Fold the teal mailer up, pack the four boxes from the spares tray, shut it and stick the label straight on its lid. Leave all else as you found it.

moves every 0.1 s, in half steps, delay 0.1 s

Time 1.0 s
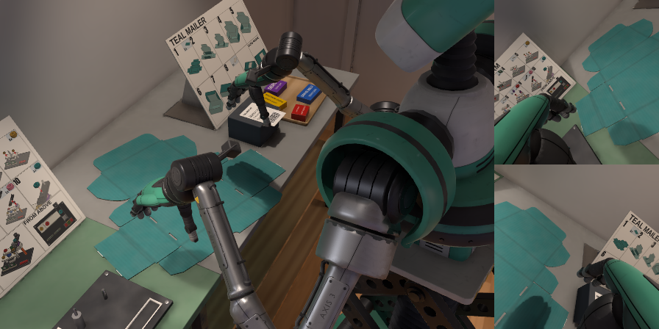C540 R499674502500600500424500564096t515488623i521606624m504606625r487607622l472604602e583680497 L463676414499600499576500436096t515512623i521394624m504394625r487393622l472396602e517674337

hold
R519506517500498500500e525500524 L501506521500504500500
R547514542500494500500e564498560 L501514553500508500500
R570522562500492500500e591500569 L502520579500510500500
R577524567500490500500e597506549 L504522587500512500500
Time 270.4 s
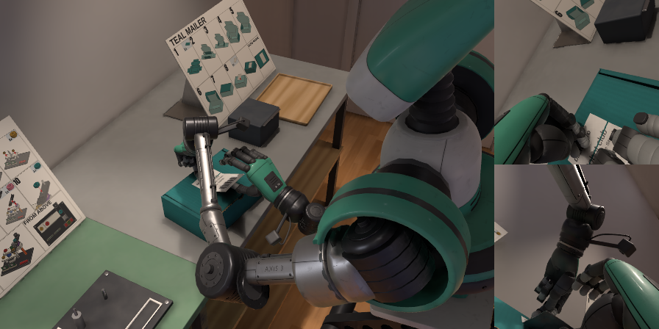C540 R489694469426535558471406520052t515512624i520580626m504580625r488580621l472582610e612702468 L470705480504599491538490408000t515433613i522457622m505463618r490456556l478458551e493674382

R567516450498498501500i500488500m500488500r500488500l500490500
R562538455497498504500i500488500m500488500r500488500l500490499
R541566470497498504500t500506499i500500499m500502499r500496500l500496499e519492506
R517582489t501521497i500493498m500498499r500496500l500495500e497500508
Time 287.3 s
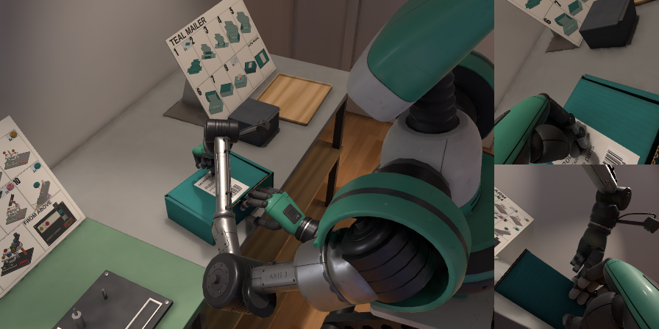C540 R499715458428549549460413529020t515529625i521564625m504565625r488565622l472567609e621700463 L482705477503600491538491408000t515433613i522458622m505463618r490456556l478458551e496678379

L553510459
L550510461
L534510474
hold
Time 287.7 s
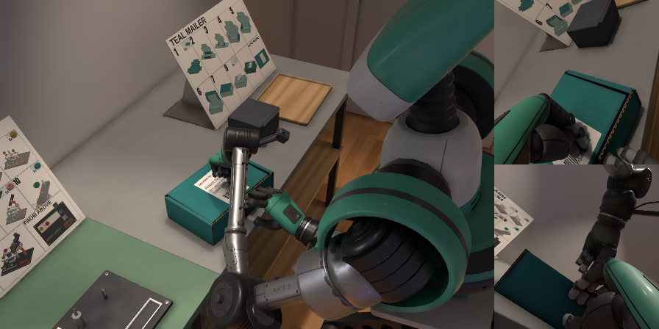C540 R499715458428549549460413529020t515529625i521564626m504565625r488565622l472567609e621700463 L492706470503600491538491408000t515433613i522458621m505463618r490456556l478458551e498683373

hold
hold
R516476492t500496499i500505499m500505500r500505500l500505500 L499474494t503498499i498504498m500499500r500501501
R534452487t500490499i500510499m500511500r500510500l500510500 L491444487t501524510i502484505m501478508r500502504l500501501e479480502
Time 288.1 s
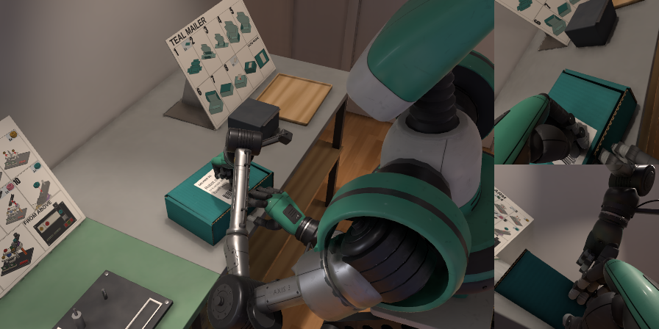C540 R500714458428549549460413529020t515529625i521564626m504565625r488565622l472567609e621700463 L493706470503599491538490408000t515433613i522458622m505463618r490456556l478458551e498684372

R537428510501502502500t500485500i500515500m500515500r500514500l501513500 L464436469t500549513i503460505m500458509r500502507l501502506
R529416544505502504500t500482500i500518500m500517500r500516500l500517500 L437452447t500563512i505454503m501447508r500502508l500502505
R520420571505502506500t500481500i500518500m500517500r500518500l500517498 L420464435t497564513i503459503
R516434584506500508500t500484500i500515500m500515500r500516500l500514497 L416464437t497561515r500501503l500500502
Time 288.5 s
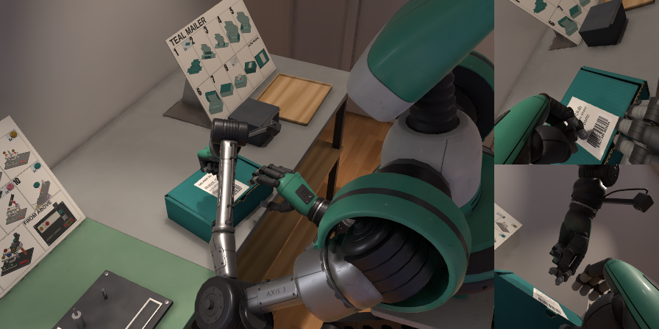C540 R506699463428547551462412528054t515513625i521582625m504582625r487582622l472585610e628696466 L484695462503599491538490408000t517439614i525439625m505450619r490459563l479461556e493680368

R513446597506498508500 L416464437t500536501i498482499m501478500r500500502
R512454604506496508500 L418464436l500500502
R512466608505496509500 L420466435i499495499l500500502
R511476611504496507500 L418466436
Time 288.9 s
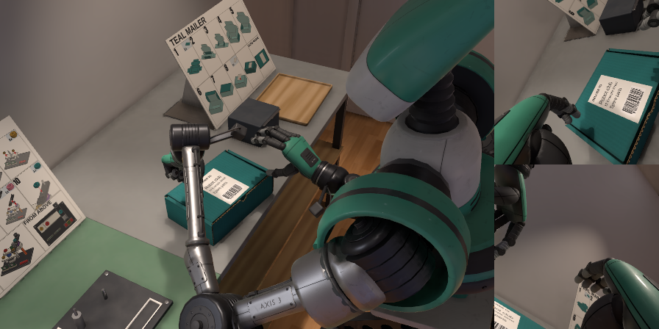C540 R509688483424541551466409523079t515499625i521594625m504594625r487595622l473595607e634689480 L467687448504599491537490408078t515499624i524406626m506406626r490460566l478461558e489676358

R511482614503496505500 L418466436
R511486606505496504500 L423468441
R509492570 L451478462
L481490485
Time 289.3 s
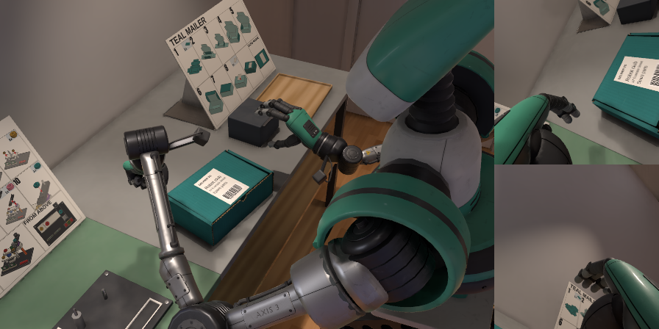C540 R511684505421537548469407519079t515499625i521594625m504594625r487595622l473595607e638676496 L451680436504599491538490408079t515500624i524406625m506406625r490459566l478461559e485671351

hold
R501502502
hold
hold
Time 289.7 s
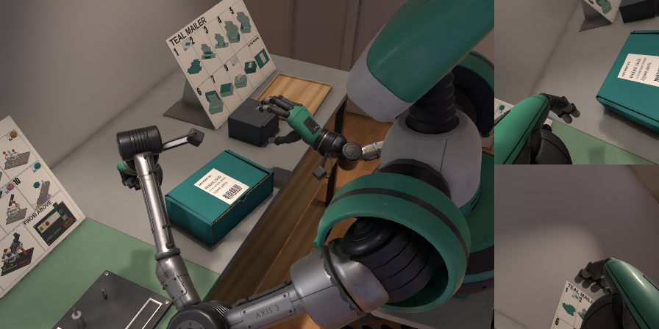C540 R511684506421537549469407520079t515499625i521594625m504594625r487595622l473595607e639674497 L450680435504599490537490408080t515500624i524406625m506406625r490459566l478461559e485670350

hold
hold
hold
hold
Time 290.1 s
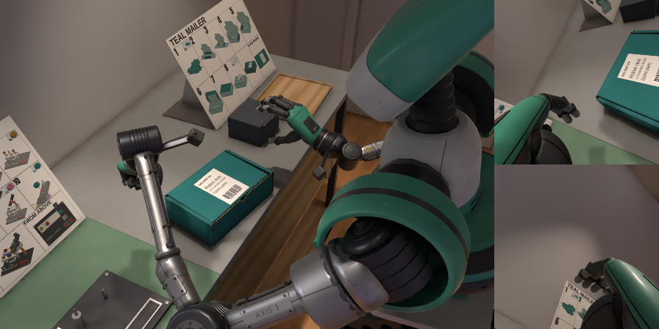C540 R511685506421537549469407520079t515499625i521594625m504594625r487595622l473595607e639674497 L450680435504599490537490408080t515500624i524406625m506406625r490459566l478461559e485670350

hold
hold
hold
hold
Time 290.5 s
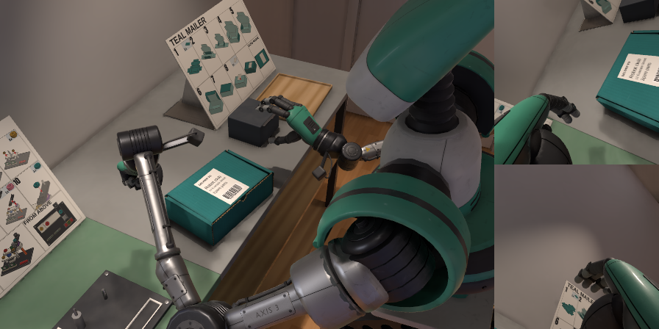C540 R511685506421537549469407520079t515499625i521594625m504594625r487595622l473595607e639674497 L450680435504599490537490408080t515500624i524406625m506406625r490459566l478461559e485670350

done
